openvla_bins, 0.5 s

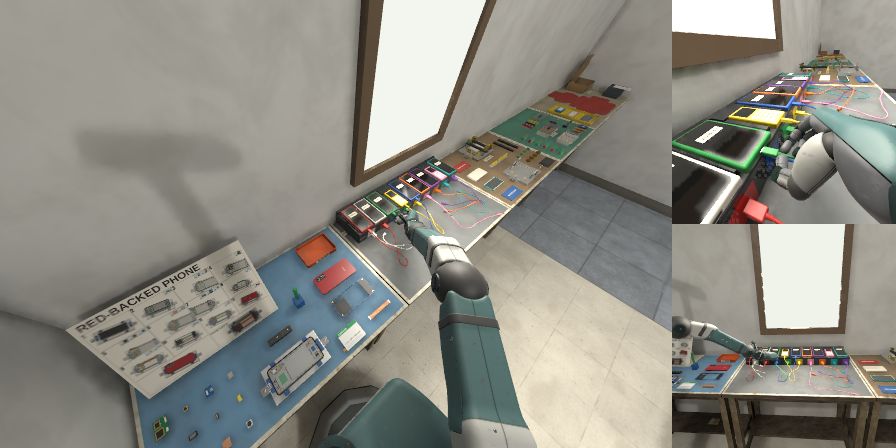R 282 -29 1026, -44 3 90, 78 -49 39, 0, tips 17 38 106, 19 57 108, 6 44 75. Base. Head 52 50. Camera 825, 0 -64 -77

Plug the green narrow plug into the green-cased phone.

126 125 129 128 128 127 0 128 128 128 128 128 128 128 128 128 128 128 128 128 128
